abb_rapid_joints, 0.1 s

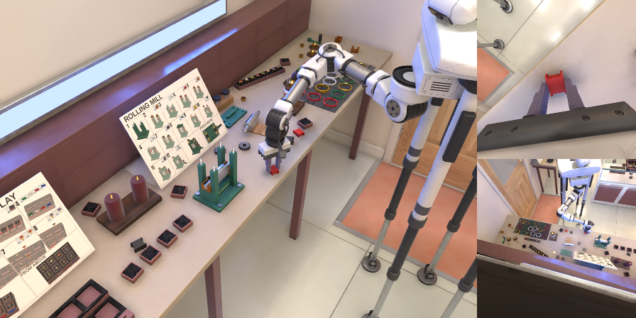R joints 49 93 -105 119 -95 75 -60, 654 63 23, 0 0 -100, 77 64 0, 30. Torso joints 631. Base. Camera 518 1251 1110, 17 -73 -66, -97 -22 0
MoveAbsJ [49.2,93.1,-105.3,118.8,-94.8,75.2,-59.9], vmax, fine, tool0;
g_MoveTo 29.8;
Set_torso [631.3];
Set_base [0.0,0.0,0.0];

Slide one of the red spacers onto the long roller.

MoveAbsJ [49.5,94.0,-104.0,119.3,-93.4,75.9,-60.0], vmax, fine, tool0;
g_MoveTo 0.0;
